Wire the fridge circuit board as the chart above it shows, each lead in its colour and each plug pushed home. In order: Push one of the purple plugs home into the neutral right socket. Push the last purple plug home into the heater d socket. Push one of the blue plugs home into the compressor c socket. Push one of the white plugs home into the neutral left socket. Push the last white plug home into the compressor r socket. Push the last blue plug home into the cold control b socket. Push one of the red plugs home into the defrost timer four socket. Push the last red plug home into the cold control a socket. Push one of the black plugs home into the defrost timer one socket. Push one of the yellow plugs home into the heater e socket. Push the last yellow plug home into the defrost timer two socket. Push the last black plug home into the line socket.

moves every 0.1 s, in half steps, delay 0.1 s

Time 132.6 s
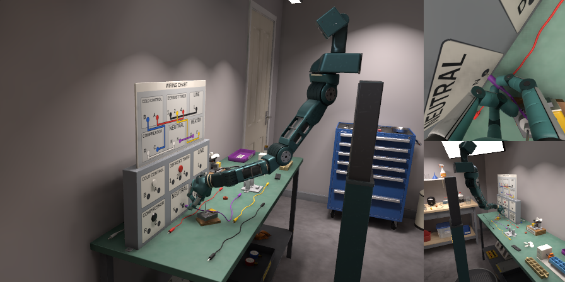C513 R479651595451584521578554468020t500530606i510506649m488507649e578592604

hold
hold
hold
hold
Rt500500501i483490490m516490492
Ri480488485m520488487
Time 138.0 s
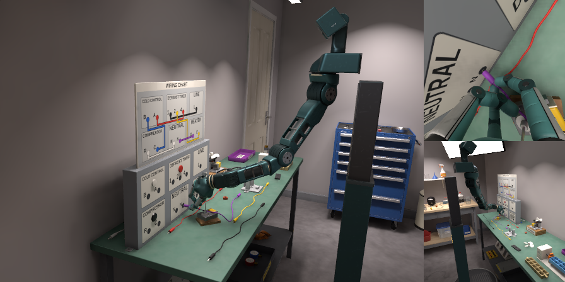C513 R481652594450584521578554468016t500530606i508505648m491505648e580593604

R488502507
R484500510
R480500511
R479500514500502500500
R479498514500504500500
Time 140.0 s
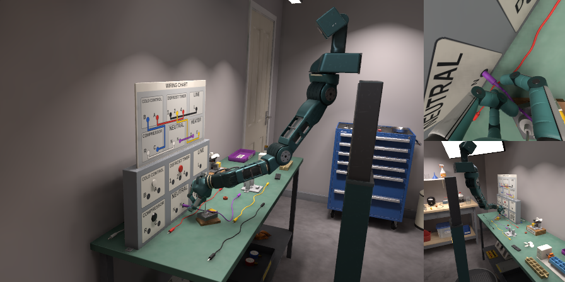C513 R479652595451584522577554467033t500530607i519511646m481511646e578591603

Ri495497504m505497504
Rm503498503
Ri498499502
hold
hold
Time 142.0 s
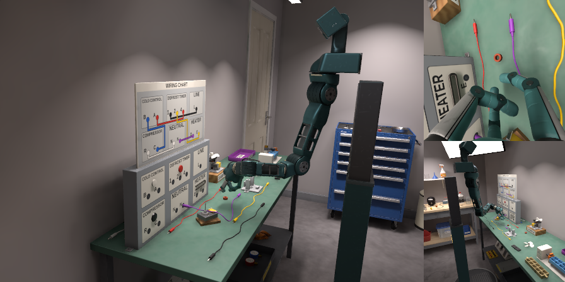C513 R525643633478583551527556422030t500530607i517510652m483510653e603606616

R565526565512550497500
R543532544510536497500
R523534523505520497500
R509522510
R501508504502502499500
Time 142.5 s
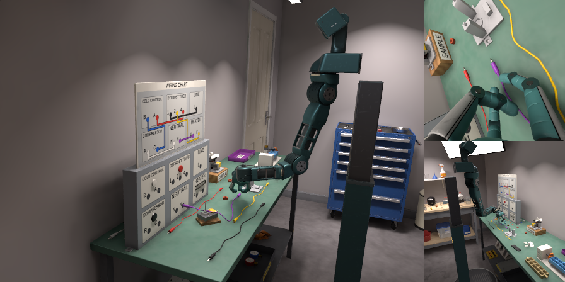C513 R540650647501579561499561421030t500530607i517510652m483510653e601606618

R500500500
hold
hold
hold
R499506513
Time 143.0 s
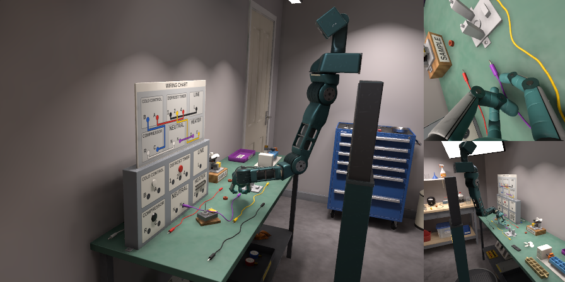C513 R540651648501578562498562422030t500530607i517510652m483510653e601606618

R498514523498502501500
R497516528
R497516528
R498520525
R499524519500502500500
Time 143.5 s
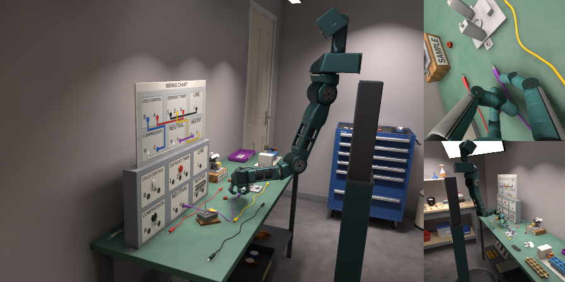C513 R539655654502579561497561421030t500530607i517510652m483510653e600606620

R501524510
R502524506
hold
R500506500
Ri502501501m498501501
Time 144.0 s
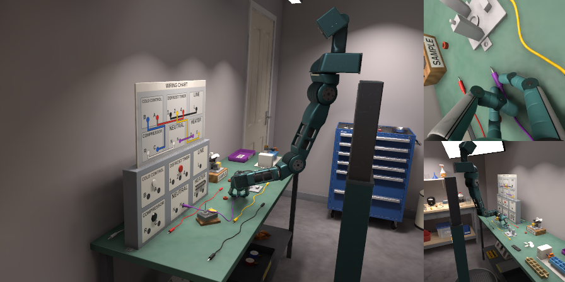C513 R539660656502579562496562421028t500530607i516509652m484509652e599606621

Ri504502502m497502502
Ri505503503m496503502
Ri492495501m506496502
Ri481489491m520489490
hold
Ri486493491m514493491
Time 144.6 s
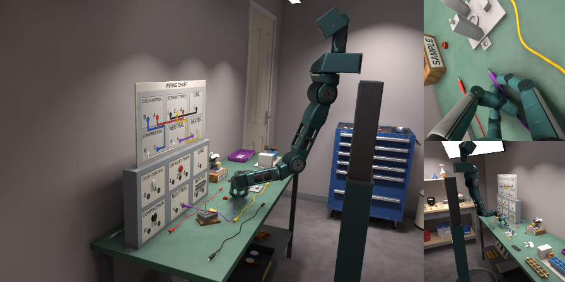C513 R539660656502579562496562421021t500530607i511507652m488507652e599606620

Ri487494492m513494492
Rm513495493
Ri487493493m513495493
Ri487493493m513495493
Ri487493493m513495493
Rm513495493
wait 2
R500500500
R500496500
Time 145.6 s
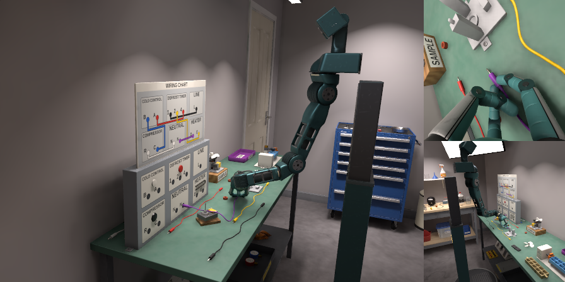C513 R539660656502579561496561421021t500530607i511507652m488507652e599606621

R500492500
R500484500
R500470500
R502458499
R502448501
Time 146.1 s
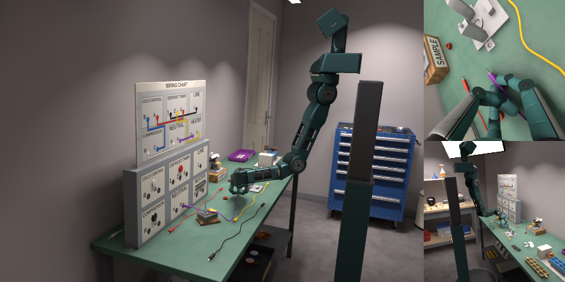C513 R539654656502579561497561421021t500530607i511507652m488507652e601606621

R501442502
R498452501
R500466500
R500482500
R500494500
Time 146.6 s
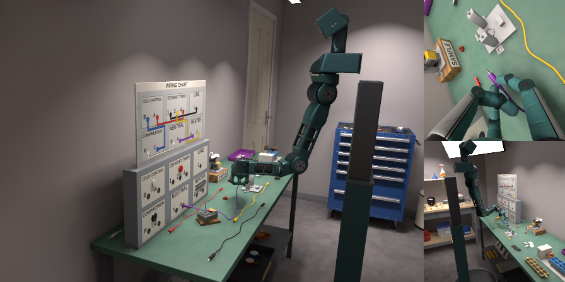C513 R539643656502579561496561421021t500530607i511507652m488507652e602607621

hold
hold
R492476486503488505500
R484446471509476510500
R478422458516468512500
R474406449520464511500
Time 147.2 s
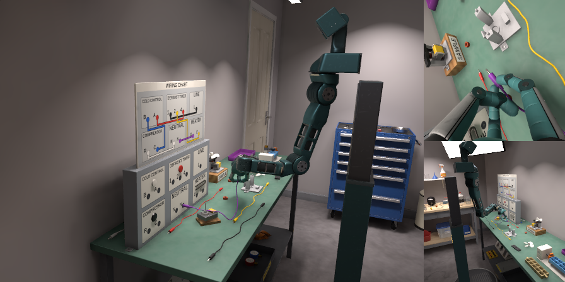C513 R537635652491576564503565424021t500530607i511507652m488507652e606608620

R471398446523464510500
R467398445527466507500
R466398443528468505500
R464404441530466502500
R458432443531458494500
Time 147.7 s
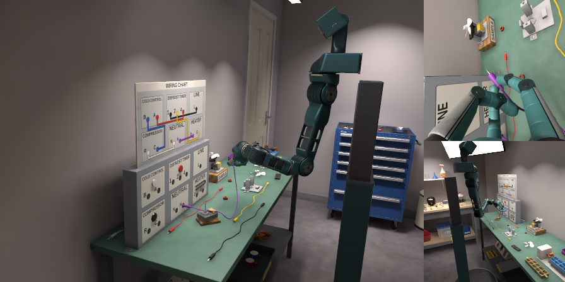C513 R529610639467561572518579442021t500530607i511507652m488507652e607607617

R449470447529450486500
R447526458517444479500
R451576470505444472500
R458606482492450471500
R466618488483456474500
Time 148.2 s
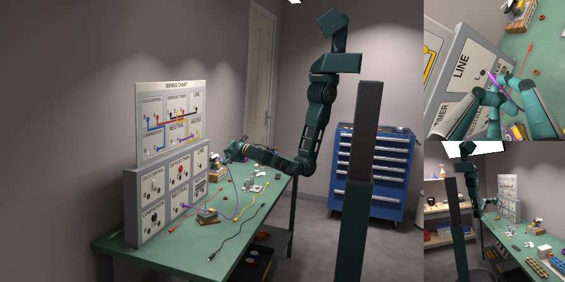C513 R514611625442556559553581475021t500530607i511506652m488507652e613609619

R470622489475462476500
R473622491471466477500
R466616497468474482500
R460604505469482485500
R459574511479490491500
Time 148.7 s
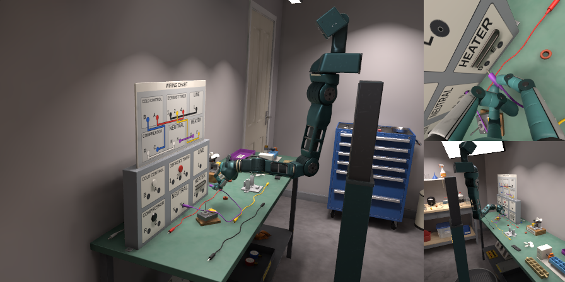C513 R506639622442576529573565479021t500530607i511506652m488507652e615609623

R464542514488496495500
R480520510
hold
hold
hold
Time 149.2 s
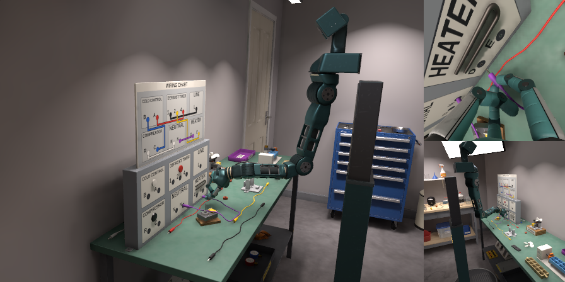C513 R499650624444581518577559476021t500530607i511506652m488507652e609608623

hold
hold
hold
R493498506501498502500
R487496512
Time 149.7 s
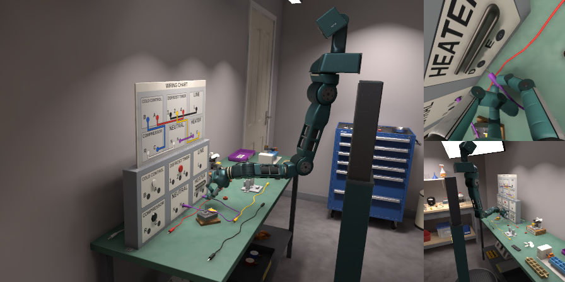C513 R499650624444581518577559476021t500530607i511506652m488507652e609608623

R484498510
R487502506
R490504501
R492504500
R494502500499500502500
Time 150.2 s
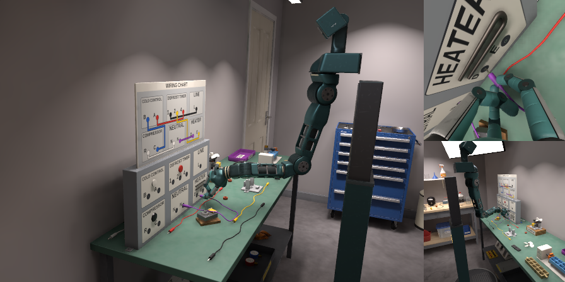C513 R495650626443581518577559477021t500530607i511506652m488507652e606608623

R494502502
R495500503500500500500
hold
R495500503
hold
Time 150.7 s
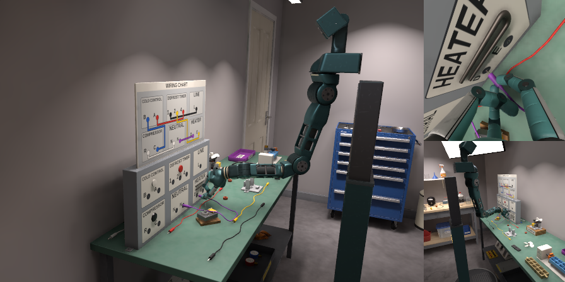C513 R494651626443580517577560476021t500530607i511506652m488507652e605607623

hold
hold
R496500501t500500499i483490487m518490487
Ri482490487m519489487
hold
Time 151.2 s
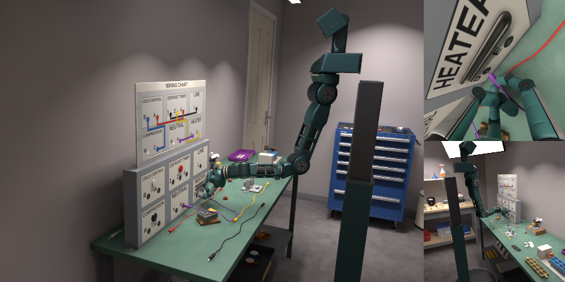C513 R494651626443580517577560476019t500530606i510506651m490506650e605607623

Rm516491489
Rt500500501
hold
hold
hold
hold
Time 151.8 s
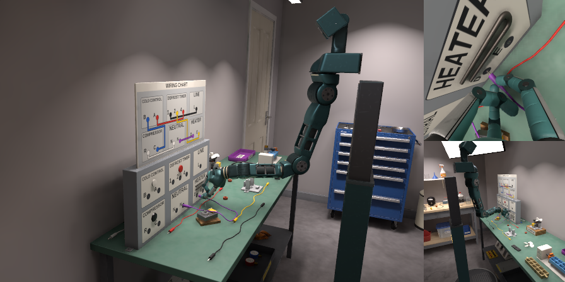C513 R494651626443580517577559476019t500530607i510506650m490506650e605607623

R495498503
R493498504
R491498505
R490498503
R490498503
hold
